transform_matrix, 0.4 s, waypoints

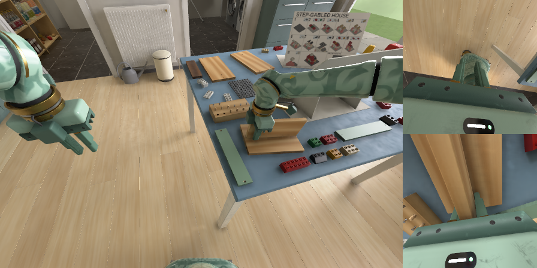R 564 -206 33, 1 -7 -100, -100 -6 -1, 22. L 399 280 181, 1 0 -100, 25 -97 0, 22. Base. Head 0 50. Camera 189 0 482, 64 0 -77, 0 -100 0
right matrix: 0.061 -0.998 0.014 0.564 -0.996 -0.062 -0.069 -0.206 0.070 -0.010 -0.998 0.033; gripper: 0.022
left matrix: 0.967 0.255 0.008 0.399 0.255 -0.967 -0.002 0.280 0.007 0.004 -1.000 0.181; gripper: 0.022
base: 0.000 0.000 0.000
head: -0.001 0.874

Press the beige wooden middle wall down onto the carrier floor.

right matrix: 0.061 -0.998 0.001 0.568 -0.998 -0.061 0.029 -0.279 -0.029 -0.003 -1.000 0.041
left matrix: 0.967 0.255 0.008 0.399 0.255 -0.967 -0.001 0.279 0.008 0.003 -1.000 0.181
